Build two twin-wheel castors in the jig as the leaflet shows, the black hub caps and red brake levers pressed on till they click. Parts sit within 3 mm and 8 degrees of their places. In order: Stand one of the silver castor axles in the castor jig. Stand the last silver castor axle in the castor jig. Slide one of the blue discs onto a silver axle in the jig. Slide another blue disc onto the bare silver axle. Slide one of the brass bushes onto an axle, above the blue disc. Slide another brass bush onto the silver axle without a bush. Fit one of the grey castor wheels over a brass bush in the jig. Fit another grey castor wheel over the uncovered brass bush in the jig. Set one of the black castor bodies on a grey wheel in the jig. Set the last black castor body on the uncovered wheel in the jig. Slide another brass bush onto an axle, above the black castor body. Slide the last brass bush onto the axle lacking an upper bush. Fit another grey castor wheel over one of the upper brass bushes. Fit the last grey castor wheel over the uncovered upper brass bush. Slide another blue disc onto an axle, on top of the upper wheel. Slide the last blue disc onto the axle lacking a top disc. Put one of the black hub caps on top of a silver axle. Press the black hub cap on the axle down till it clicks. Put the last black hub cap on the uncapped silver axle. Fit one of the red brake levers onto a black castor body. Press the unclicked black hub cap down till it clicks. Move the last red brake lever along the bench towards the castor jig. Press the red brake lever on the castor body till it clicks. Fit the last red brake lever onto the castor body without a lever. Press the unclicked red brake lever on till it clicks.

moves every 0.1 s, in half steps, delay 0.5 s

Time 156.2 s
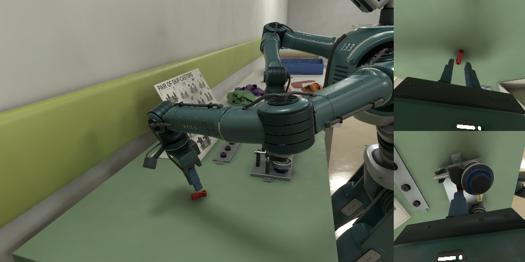C519 R555596477500600500594500466000e569514545 L491604423532593517455499589026e530543365

hold
hold
hold
L494502498
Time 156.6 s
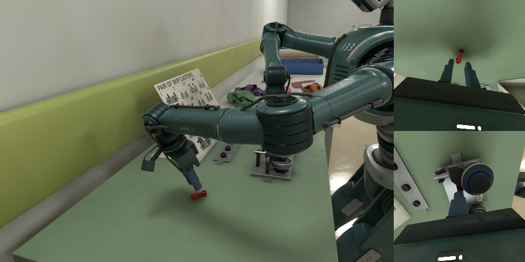C519 R555596477500600501594500466000e569515545 L491604423534592518454500589026e529544366

hold
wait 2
R500524500 L497510501
R500508500 L496520501501502498500
R500476500 L496532499
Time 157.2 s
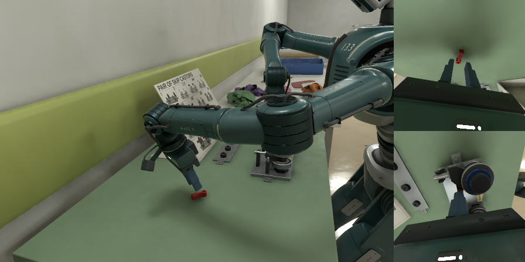C519 R555596477500600501594500466000e569515545 L490604422534592518453500589026e529544366

R501440504 L501536498
R505412516e531448527 L503530499
R510410533499500502540e543446537 L500522500
R517430556500500500540 L499512502
R525456580500500500540 L500506500499500502473
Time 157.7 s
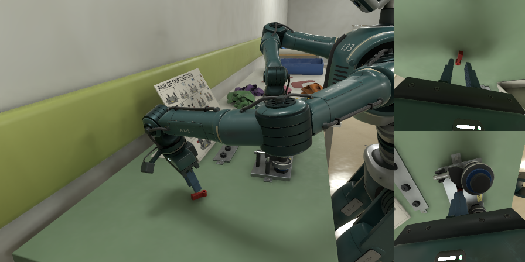C519 R555596477501600501594500466000e569515545 L490606422535592518454500589026e529545366

R530484594500500500540
R533504599501500498540
R534516602501500498540
R532520601501500498540
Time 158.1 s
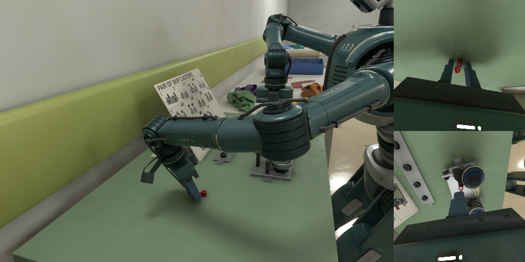C519 R556581481500600500594500466000e574506550 L490612422535592518454500589026e529547367

R530516594500500500540e591526561
R526510582500500500540e586518547
R520502561500500500540
R512496540501500498539
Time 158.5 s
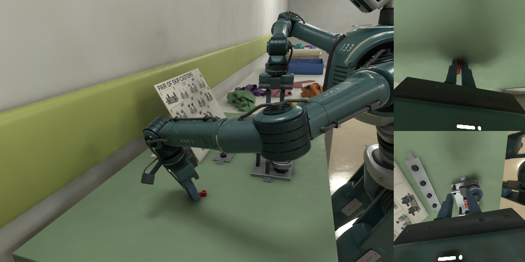C519 R561576499499600500594500466035e589505567 L490612422534592518454500589011e529547367

R505496518
hold
R500500500502500501500
hold
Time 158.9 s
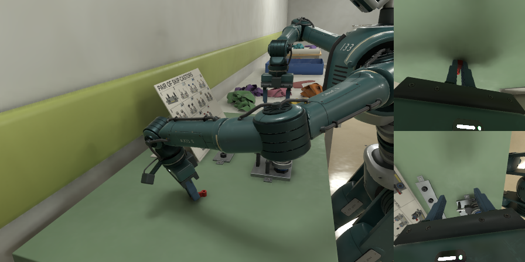C519 R567579516500600499594500466067e608511580 L490612422534592518454500589010e529547367

hold
hold
L502500501
L504500501
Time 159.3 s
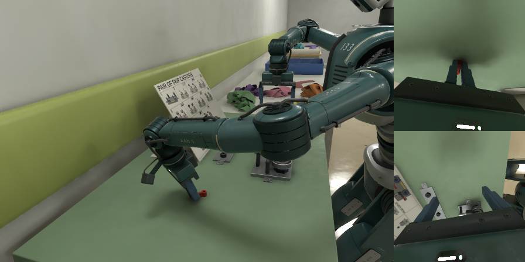C519 R569578524500600499594500466107e614512583 L490612422534592518454500589010e529547367

hold
hold
hold
L500494500501498498500
L503484503501494498500
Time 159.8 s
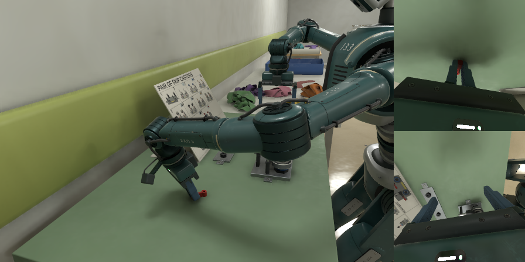C519 R569578524500600500594500466110e614512583 L490612422534592518454500589010e529547367

L516476507500486500500
L535474516500476500500
L556474522500470500500
L573472528500466500500
L584472534501464498500
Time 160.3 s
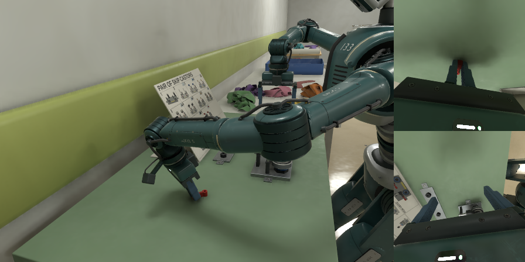C519 R569578524500600500594500466110e614512583 L490612422535592518454500589010e529547367

L591472536501464498500
L593474537501464498500
L593476537501466498500
L595476537501468498500
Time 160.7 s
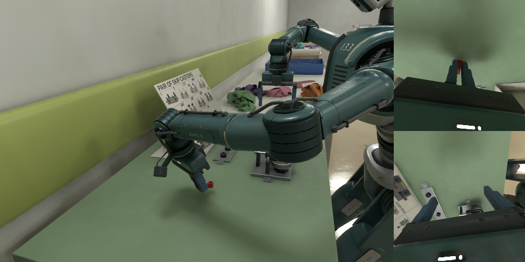C519 R569578524500600500594500466110e614512583 L497607425531592523441500581010e533545360

L595474537501468498500
L588476533502470501500e509486490
L579478530502474501500
L558482523501480498500
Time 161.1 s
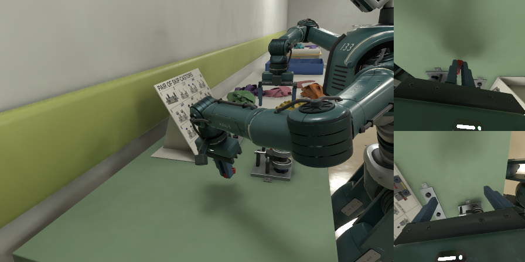C519 R569578524500600500594500466110e614512583 L513602432526592529425500566010e540543351

L536488514501488498500
L517496506501494498500
hold
hold
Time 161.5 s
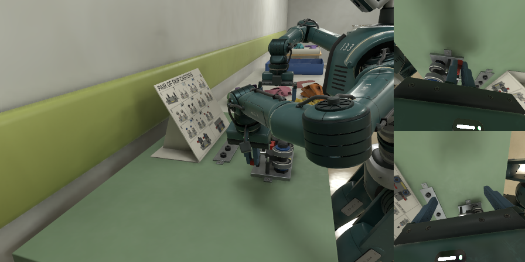C519 R569578524500600500594500466110e614512583 L534596440517592535410500544010e543541348

hold
hold
hold
hold
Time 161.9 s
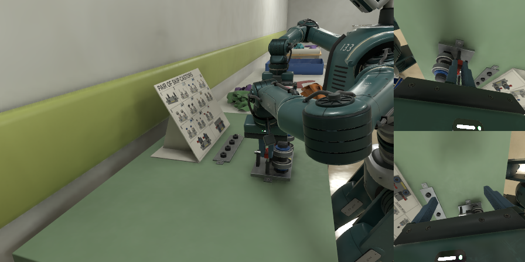C519 R569578524500600500594500466110e614512583 L543593443514592538406500535010e543540348

L497508497498500499500
L496514492
L498518493
L499518497
L498520499499500502500
L500520500
L500514500
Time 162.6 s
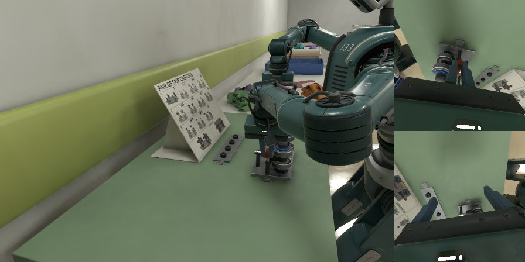C519 R569578524500600500594500466110e614512583 L543594443514592537406501534010e543540348

hold
hold
L500502500498500499510
hold
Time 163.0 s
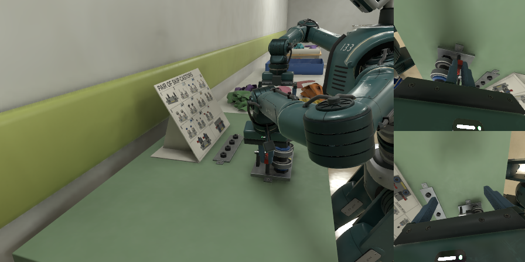C519 R569578524500600500594500466110e614512583 L543598442514592537406501535010e543541347

hold
hold
L500492500
L500478500
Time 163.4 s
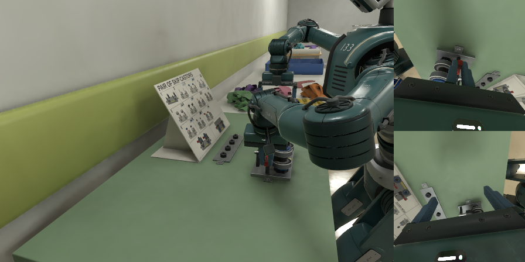C519 R569578524500600500594500466110e614512583 L543599442514592537406500535010e544542347

L500472500497502501500
L501478504492508504500
L503488509485514506500
L505496512478520510500
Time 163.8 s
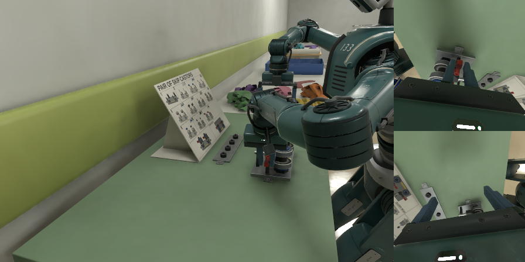C519 R569578524500600500594500466110e614512583 L543599442514592536406501535020e543542348

L504500514475524513479
L503502516474526515500
L503502516474526515500
L504502514476526515500
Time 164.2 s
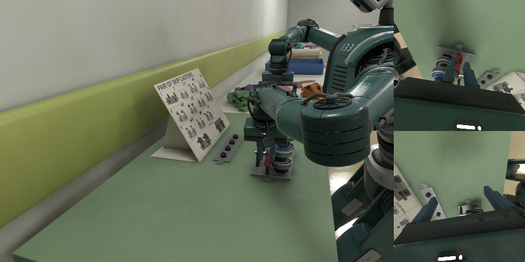C519 R569578524500600500594500466110e614512583 L543595442514593534407500537020e542541349

L503502511480520515500
L501504509488514511500
L501506504494508506500
hold
